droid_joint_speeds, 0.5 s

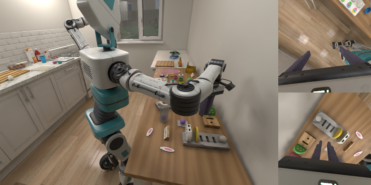R joints 121 86 -116 103 -87 95 -56, 376 -482 143, -1 0 -100, -96 29 1, 23. L joints 21 135 1 106 138 -100 12, 279 415 383, 0 0 -100, 0 -100 0, 128. Torso joints 389. Base. Camera -217 -755 591, 48 73 -48, 82 -57 -4

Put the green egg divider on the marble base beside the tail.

[-0.13, -0.64, -0.10, -0.59, 0.25, -0.25, -1.17, 0.82, 0.00, 0.00, 0.00, 0.00, 0.00, 0.00, 0.00, 0.00, 0.000, 0.000, 0.000, 0.000]
